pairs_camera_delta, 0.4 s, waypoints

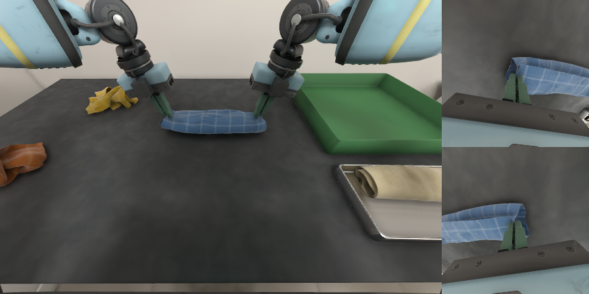R 110 -98 424, -21 64 74, 98 14 16, 3. L -156 -98 425, 22 64 74, 98 -15 -16, 3. Base. Head 0 49. Camera 312, 0 -66 -75

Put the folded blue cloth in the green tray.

R: position x=+32 y=-79 z=-57 rotation rx=+9.6 ry=+2.0 rz=-1.0 grip=-2 | L: position x=+29 y=-80 z=-57 rotation rx=+10.2 ry=-1.8 rz=+1.5 grip=-3 | base forward=+0 left=-1 turn_left=+0.0 | head pan=+0.0 tilt=-0.2
